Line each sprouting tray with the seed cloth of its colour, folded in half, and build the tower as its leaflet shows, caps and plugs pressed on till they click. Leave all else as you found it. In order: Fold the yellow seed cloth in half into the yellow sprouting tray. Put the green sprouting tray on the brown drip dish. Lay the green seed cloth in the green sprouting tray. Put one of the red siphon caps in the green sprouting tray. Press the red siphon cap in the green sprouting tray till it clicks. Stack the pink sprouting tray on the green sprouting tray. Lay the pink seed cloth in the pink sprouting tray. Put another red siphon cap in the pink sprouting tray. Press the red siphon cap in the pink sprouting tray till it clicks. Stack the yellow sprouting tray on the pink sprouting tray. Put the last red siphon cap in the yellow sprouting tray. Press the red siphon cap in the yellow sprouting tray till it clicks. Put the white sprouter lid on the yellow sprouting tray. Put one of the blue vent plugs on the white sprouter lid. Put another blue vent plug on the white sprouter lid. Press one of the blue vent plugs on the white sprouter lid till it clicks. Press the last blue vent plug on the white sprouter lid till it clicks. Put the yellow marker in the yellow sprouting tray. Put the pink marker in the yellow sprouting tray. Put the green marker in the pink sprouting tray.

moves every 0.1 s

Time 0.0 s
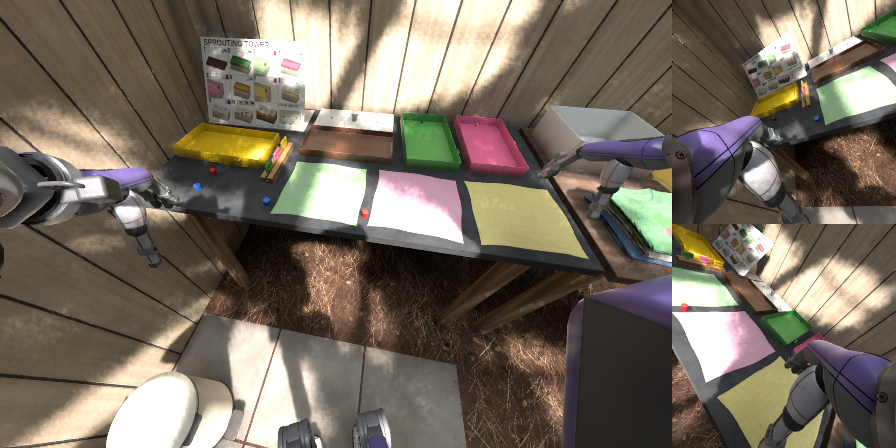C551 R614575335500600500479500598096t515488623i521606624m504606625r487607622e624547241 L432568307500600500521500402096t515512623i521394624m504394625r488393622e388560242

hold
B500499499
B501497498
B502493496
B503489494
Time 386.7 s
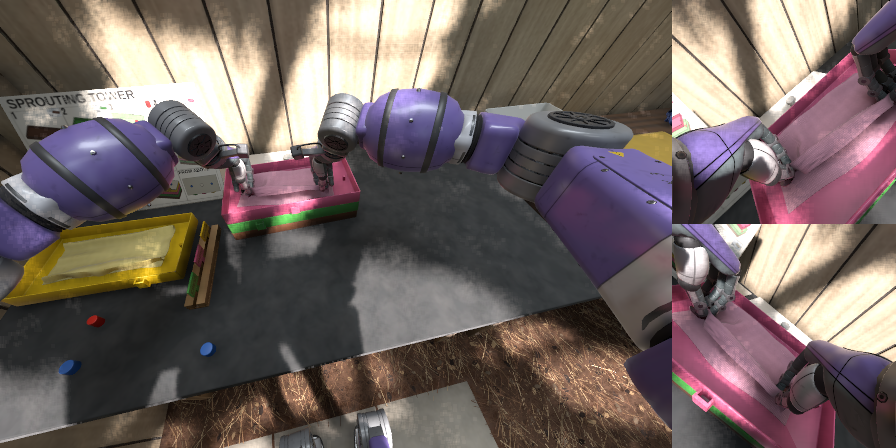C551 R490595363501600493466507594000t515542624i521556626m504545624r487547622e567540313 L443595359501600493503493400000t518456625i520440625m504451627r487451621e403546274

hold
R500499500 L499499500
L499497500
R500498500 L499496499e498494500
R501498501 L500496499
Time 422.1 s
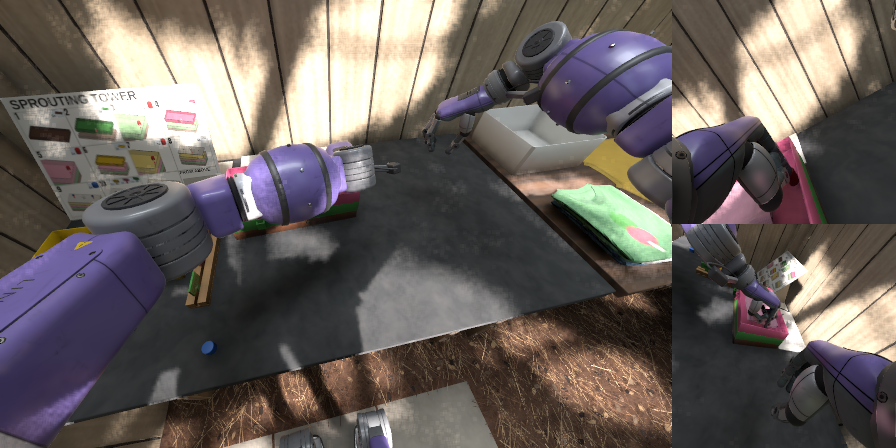C551 R565576378500600500408500539024t515527624i521566625m504567625r488567621e597533300 L505594375501593537525536410000t521456580i517452625m506457575r490460567e448551293

L499523501
hold
L499523502496500500500
hold
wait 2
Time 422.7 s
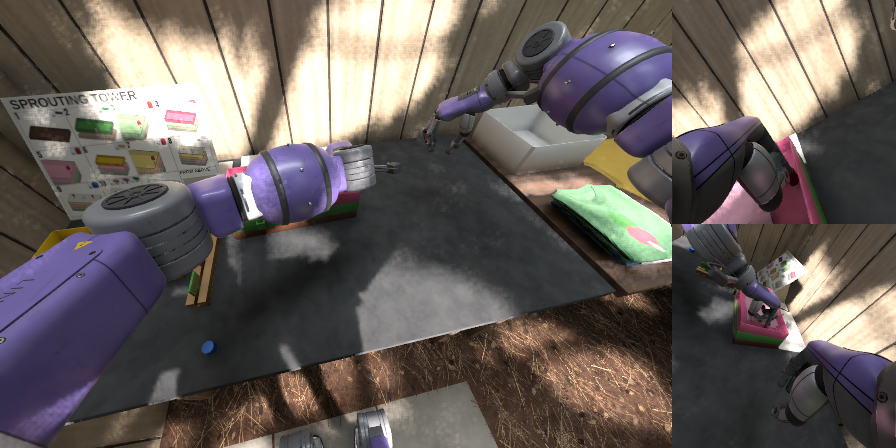C551 R564576378500600500408500539024t515527624i521566625m504567625r488567621e597533300 L505594375501593537525535410000t521456580i517452625m506457575r490460567e448551293

L500506502497500500500
L499508501i500499500
L499504502i500501500
L499498500
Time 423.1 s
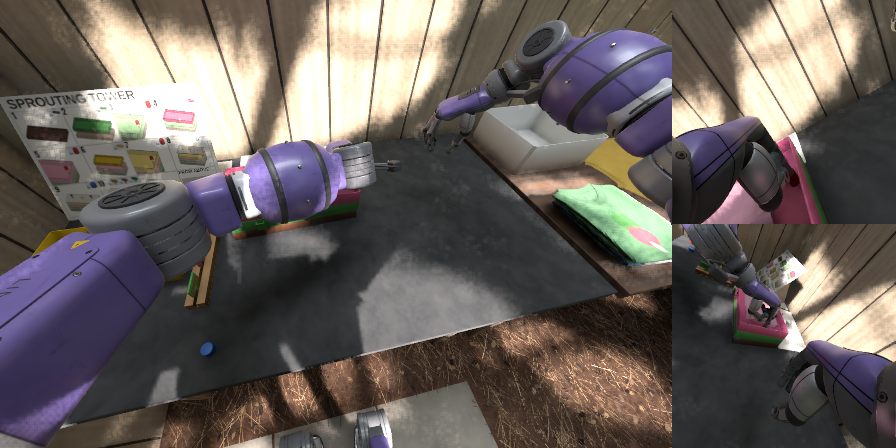C551 R564577377500600500408500539024t515527624i521566625m504567625r488567621e597533299 L505594374501593535525534409000t521456580i517453624m506457575r490460567e448550292

L499493501i500498501
L500489501i500501500
L500489500
L500489500
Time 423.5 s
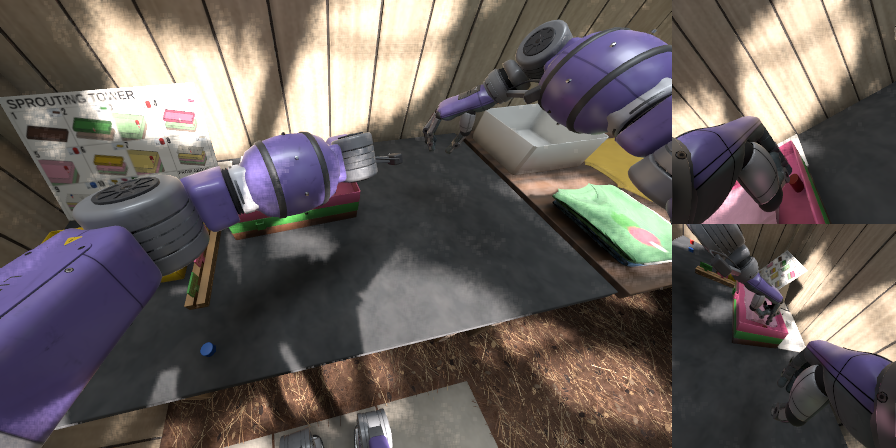C551 R564576377500600500408500539024t515527624i521566625m504567625r488567621e597533299 L505591374501594534525533409000t521456580i517451625m506457575r490460567e447548293

L500489500
L499488500
L494482496500504500500e485488501
L489476492500509500500
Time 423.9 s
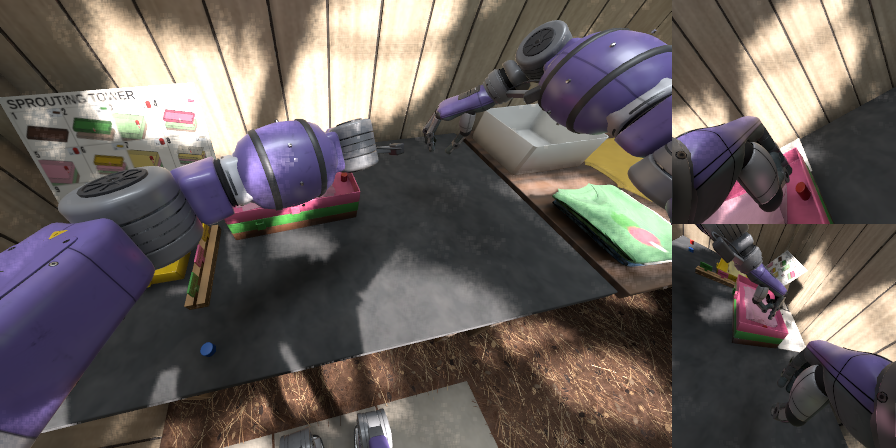C551 R564577377500600500408500539024t515527624i521566625m504567625r488567621e597533299 L504584373502594535523533409000t521456580i517452624m506457575r490460567e444545293

L486472490499512500500
L487474490499512500500
L493483494500507500500
hold
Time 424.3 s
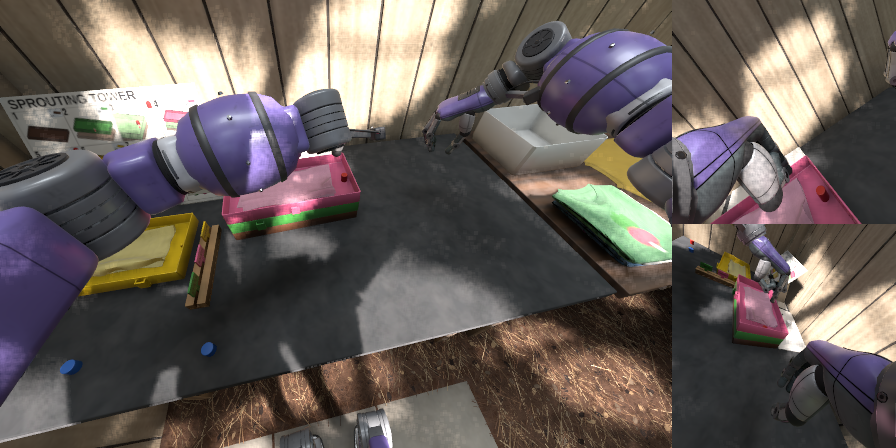C551 R564577377500600500408500539024t515527624i521566625m504567625r488567621e597533299 L499574370507594534509533406000t521456580i517452624m506457575r490460567e433541292

hold
hold
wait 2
Lt500500502i500497501
Lt499502518i499483504m499499511r500501504
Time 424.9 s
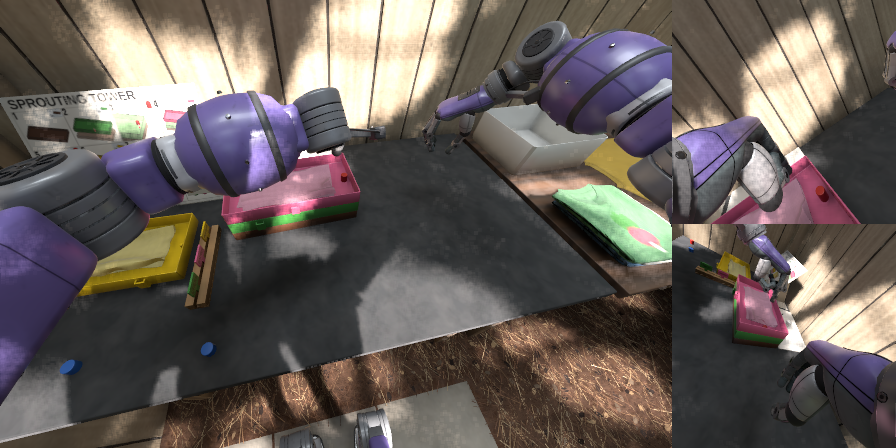C551 R564577377500600500408500539024t515527624i521566625m504567625r488567621e597533299 L499574370507594534509533406000t521456580i517452624m506457575r490460567e433541292

Lt497519538i500462504m498486534r499498525
Lt495542541i502456501m498463547r498472550
Lt495553525i505459496m498442538r497444550
Lt497538508i504475495m499455518r499441530
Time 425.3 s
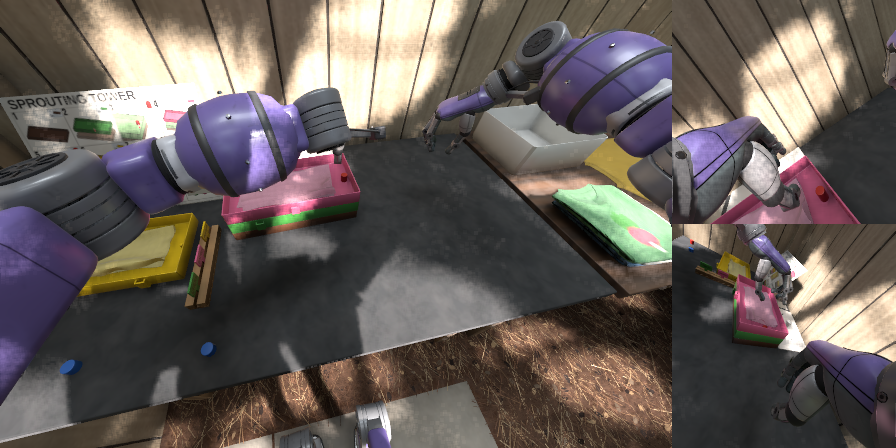C551 R564577377500600500408500539024t515527624i521566625m504567625r488567621e597533299 L499574370507594534509533406060t516491625i519408628m504424622r488438616e433541292

Lt499521498m500473502r500462508
Lm500488499r500482498
Lr500490498
hold
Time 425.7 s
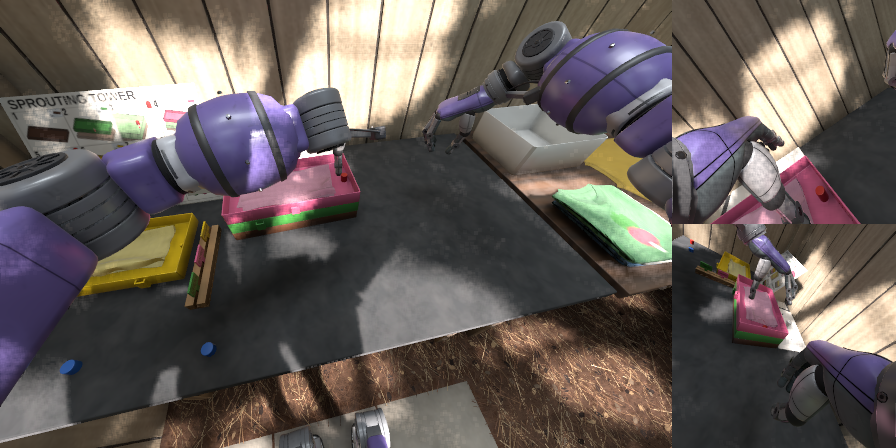C551 R564577377500600500408500539024t515527624i521566625m504567625r488567621e597533299 L499574370507594534509533406096t515511623i521398625m504395625r488397622e433541292

B501501501
B504506507
B509514516
B514522525
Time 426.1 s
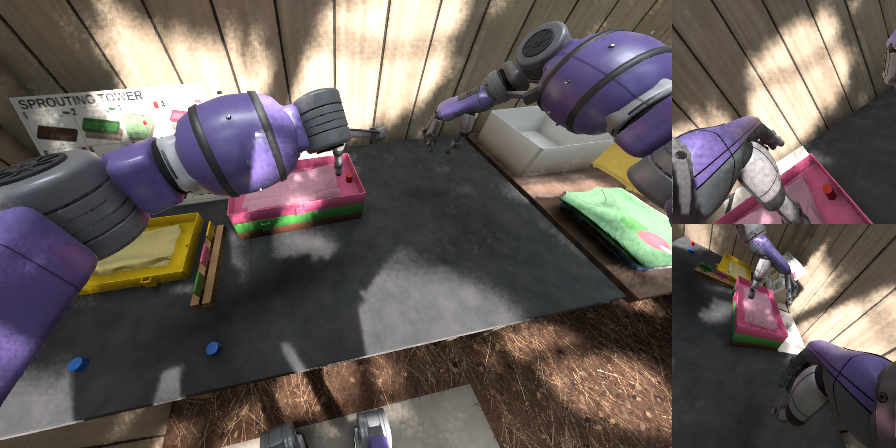C551 R564577378500600500408500538024t515527624i521566625m504567625r488567621e596533299 L499574370506594534509533406096t515512623i521398625m504394625r488393621e432541292

B518527531
B520530535
B521531536
B519528532
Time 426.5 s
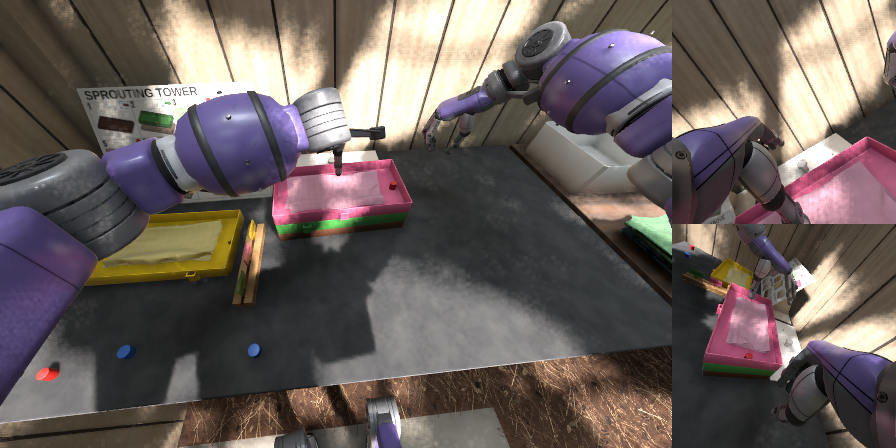C551 R564577377500600500408500538024t515527624i521566625m504567625r488567621e597533299 L499574370507594534509533406096t515512623i521398625m504394625r488393621e433541292

B515522525
B509514516
hold
hold
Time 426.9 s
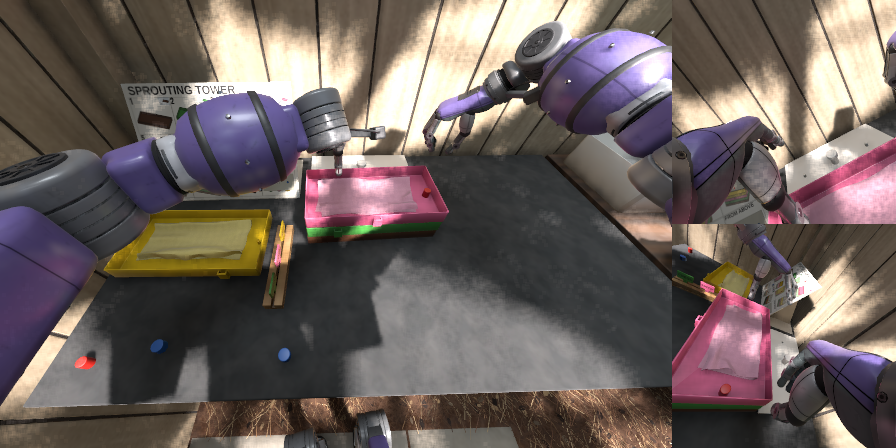C551 R565577377501600500408501539024t515527624i521566625m504567625r488567621e597533299 L500574370507594533509533406096t515512623i521398625m504394625r488393621e433541291

hold
hold
hold
hold
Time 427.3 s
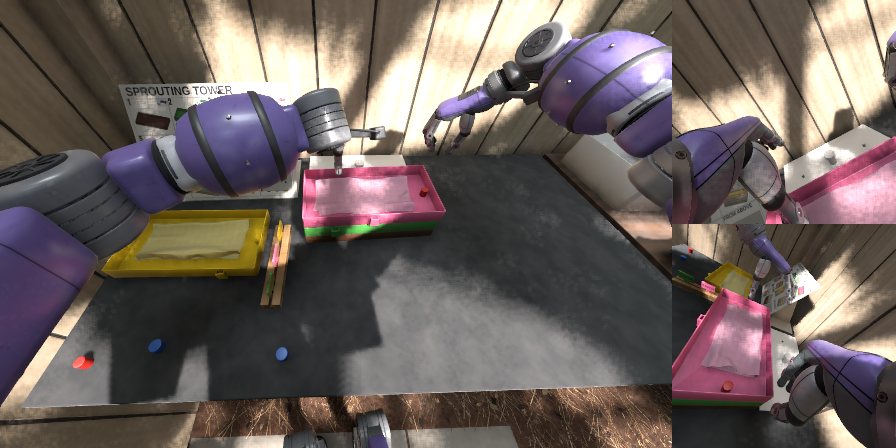C551 R564577377500600500408500539024t515527624i521566625m504567625r488567621e597533299 L499574370507594534509533406096t515512623i521398625m504394625r488393621e433541292

hold
hold
hold
hold
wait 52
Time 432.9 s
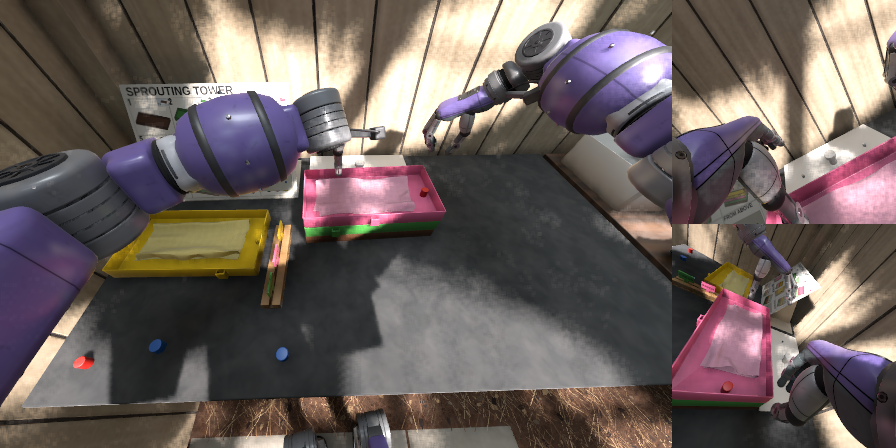C551 R564577377500600500408500539024t515527624i521566625m504567625r488567621e597533299 L499574370507594534509533406096t515512623i521398625m504394625r488393621e433541292

R484499495502506501500t500501500i500499500m500499500r500499500 L485501490t500489501i500503500m500506500r500506500
R467499490505512502500 L469502481t500484501i500509500m500512500r500511500
R459498486506514503500 L461502477t500484501m500513500r500512500e459503483
R460498486506514504500 L463502477500500500500t500487500i500505498m500512500r500512500e461500481
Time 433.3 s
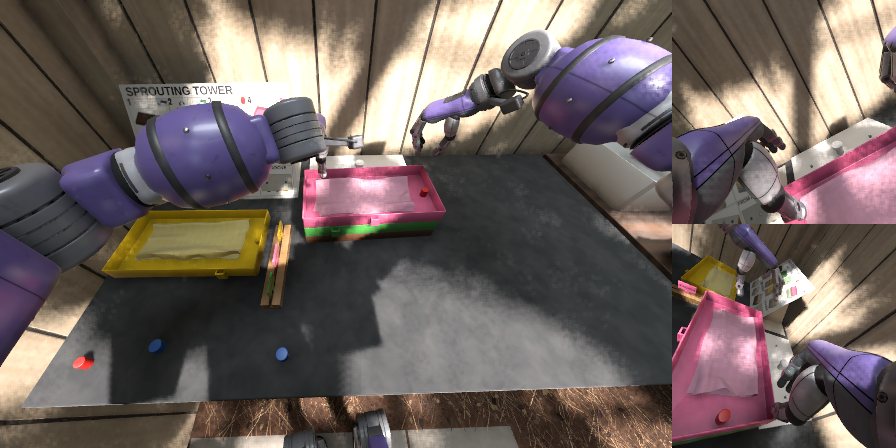C551 R555577375499600505413497549023t515528624i521565625m504566625r488566621e603534293 L491574364507594534509533406081t515500624i520405627m504402625r488401622e421542287

R462499487506513504500 L465502478t500486500i500507499m500512500r500512500e463500479
R460499487506513504500 L463502477500500500500t500486500i500511500m500512500r500512500e463501476
R460499486505513503500 L464502477t500487500i500513500m500512500r500512500e465501474
R460498486505514503500 L463502478500500500500t500490500i500512500m500512500r500512500e466499472
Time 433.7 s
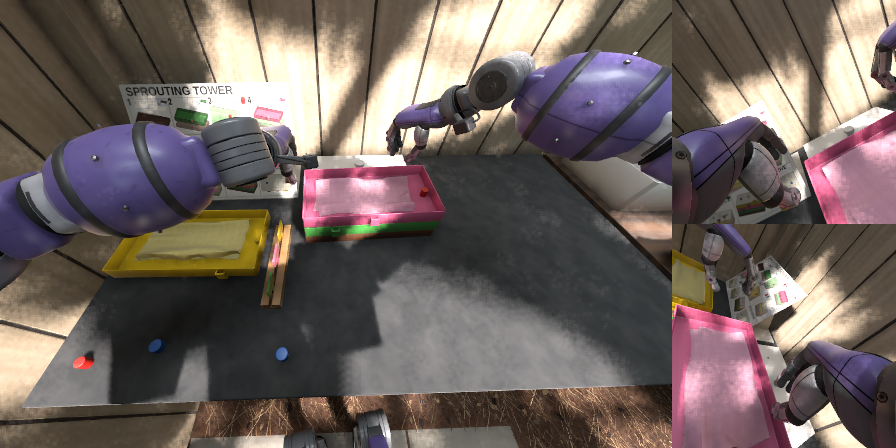C551 R538576369496599514425488564022t515528624i521565625m504566625r488566621e605534291 L475575354507594535509534406053t515484624i521416626m504417625r488416622e405542277

R461499487506514504500 L464502478t500492500i500512500m500512500r500512500e468498470
R461500488506514504500 L465503478500500500500t500494500i500512500m500511500r500512500e469498468
R459498487506514504500 L464502478t500498500i500503500m500501500r500505500e471496466
R460498487506514503500 L464503478500500500500t501485496i500508498m500504499r500504500e472496463
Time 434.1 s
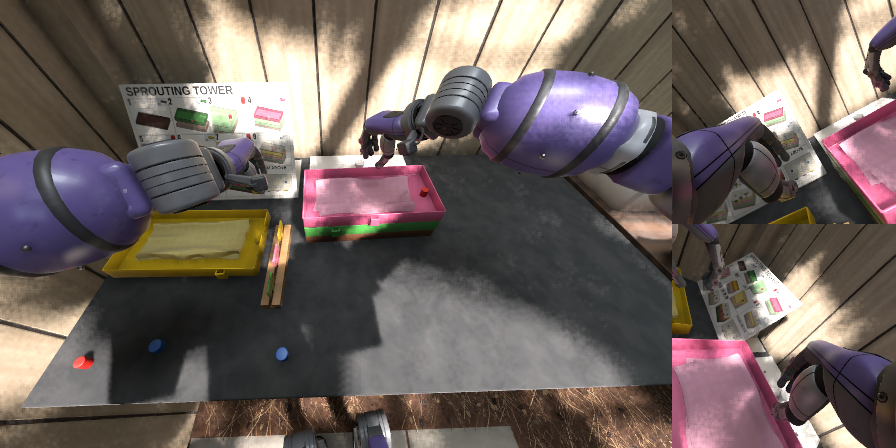C551 R519575363495597524442477578022t515528624i521565625m504566625r488566621e601536295 L458576343507593535509535407028t515474624i520431625m504431625r488431622e392541263

R460498488506514503500 L463502477t500498500i501503500m500502500e474494460
R460499488506514503500 L463502477500500500500t500491498i500508499m500505499e476492458
R460499488506514503500 L463502477t499506502i500499501m500501501
R460500488505513503500 L464503478i500499500
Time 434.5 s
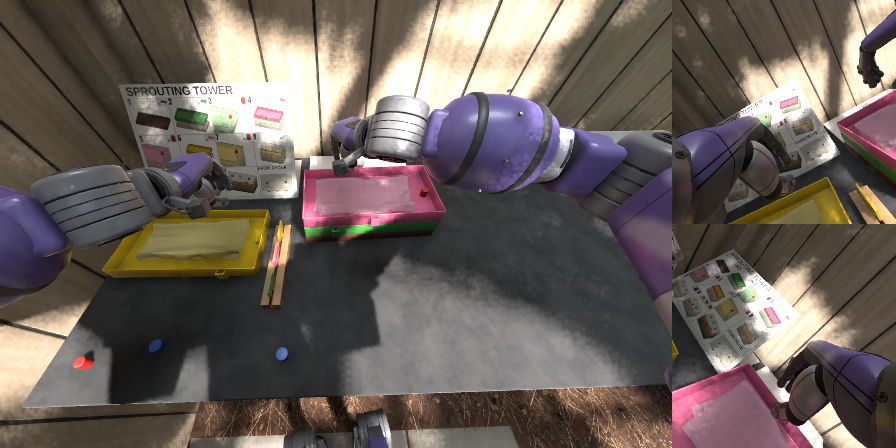C551 R501575358497594534460468586022t515528624i521565625m504566625r488566621e587542304 L442577333507593536509535407017t515467623i521436625m504434625r488433622e381538245

R460506492500511502500e455511519 L464507482497500501500m500500501
R460513497495508501500e453508517 L462512484494501502500i500499500
R462515500492506501500e456507513 L463514486492501502500
R461517499491506501500e454508510 L462515486491500502500
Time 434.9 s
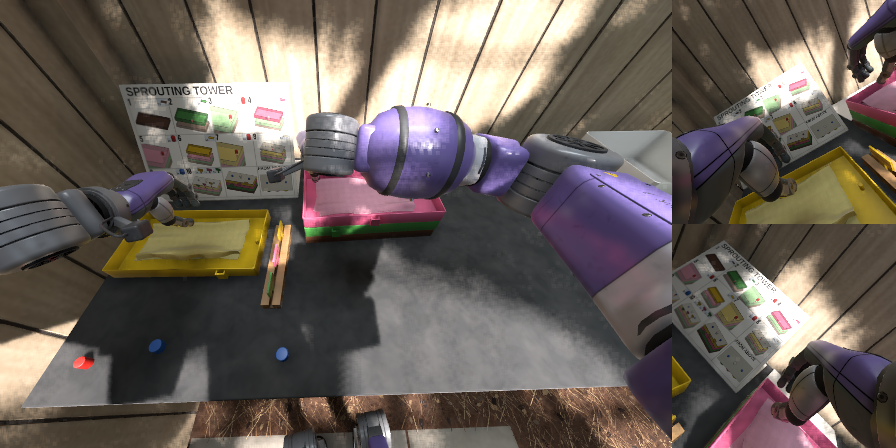C551 R486578356499595531472470591022t515528624i521565625m504566625r488566621e567547311 L427581326506595530508530405024t515472624i521434625m504434626r488433622e377535229

R462516499492506501500e455506506 L463514486492500502500
R460517499492506501500 L462515485492500502500
R460516499492506501500 L462514485492500502500
R462516499492506501500 L463514485491500501500
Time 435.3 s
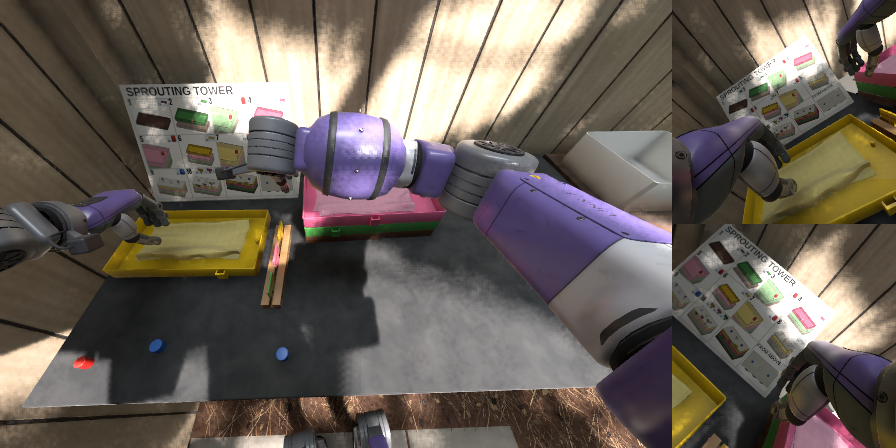C551 R467587355500599517482483597022t515528624i521565625m504566625r488566621e547550313 L409588319503598517507517402024t515473624i521434625m504434626r488433622e376532220

R461516499492506501500 L462515485491500502500
R462516500492505501500e455500493 L463515486492500502500
R461517499492505501500e454495491 L463515485492501502500
R464515499493505501500e456489491 L465513486492501502500
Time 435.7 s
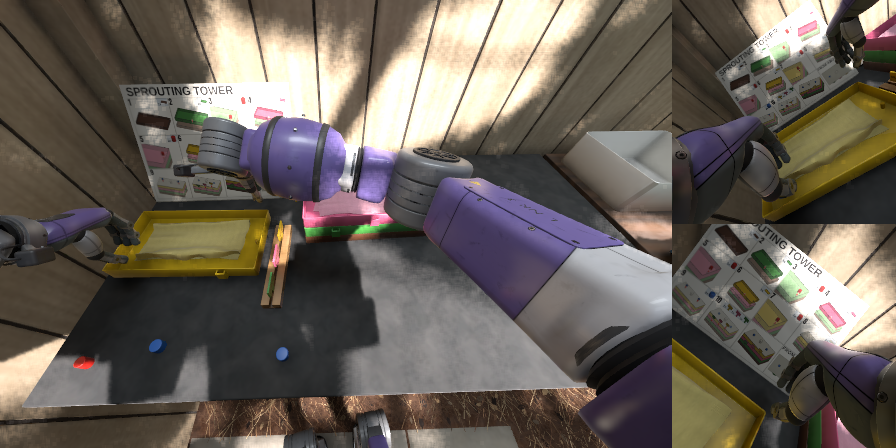C551 R450594354500600504491496599022t515528624i521565625m504566625r488566621e527550310 L393594312501600505506505400024t515473624i521434625m504434626r488433622e376530214

R477509499496504501500 L478508491
R493502501
hold
hold
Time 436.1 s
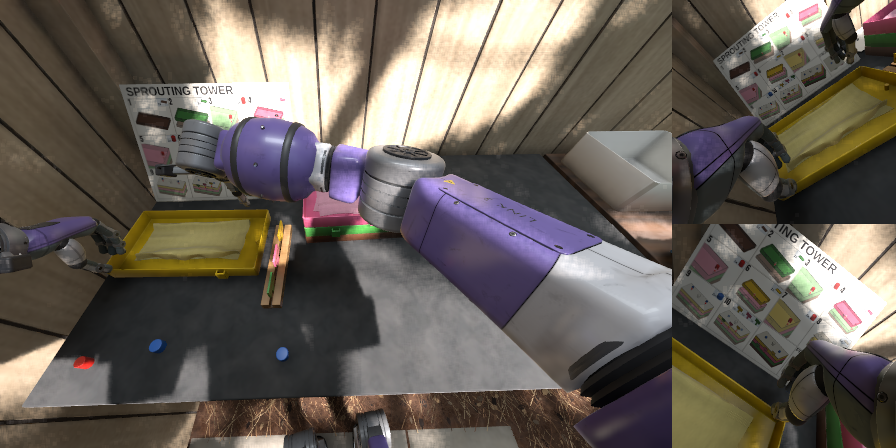C551 R444596354499600500494500600022t515528624i521565625m504566625r488566621e520548308 L387596309500600501506501400024t515473624i521434625m504434626r488433622e376530213

hold
hold
R500505499505500498500e500499500 L499506500505500499500
R499511498510500497500e499501499 L499511499510500498500
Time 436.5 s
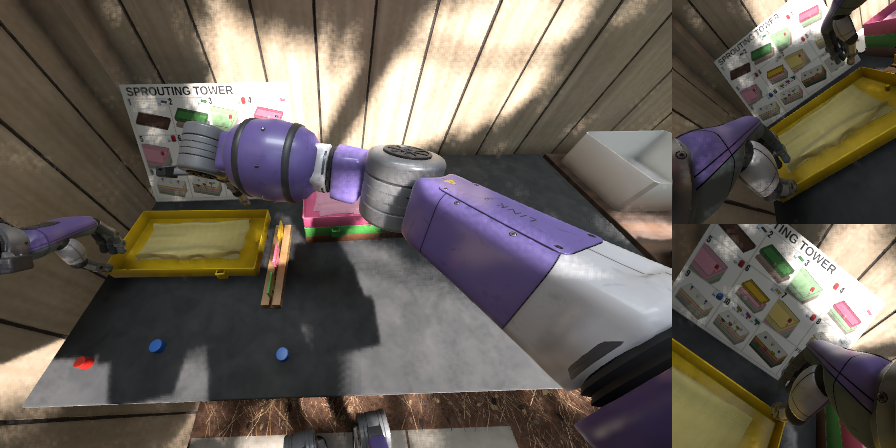C551 R445597354500600503494497600022t515528624i521565625m504566625r488566621e520548308 L387597310500600503506503400024t515473624i521434625m504434626r488433622e376530212

R498513497512500497500 L499513498512499497500
R499513498512500497500 L499512498512499497500
R500514498513500497500 L500513498512500497500
R499513498512500497500 L499513498512500497500
